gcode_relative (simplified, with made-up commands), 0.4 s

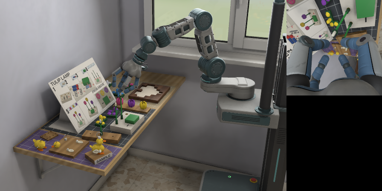R 648 273 230, 52 19 -84, -33 94 1, 39, tips 0 -28 158, 33 0 157, 0 29 157, -33 0 158. Base. Camera 55 1842 967, 26 -87 -42, -96 -28 -2

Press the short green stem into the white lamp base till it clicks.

G91 G1 X26.9 Y76.0 Z-25.4 A-0.3 B0.3 C0.0 S36.3
M100 (thumb) 0.0 1.8 0.1
M100 (index) -2.3 0.0 0.0
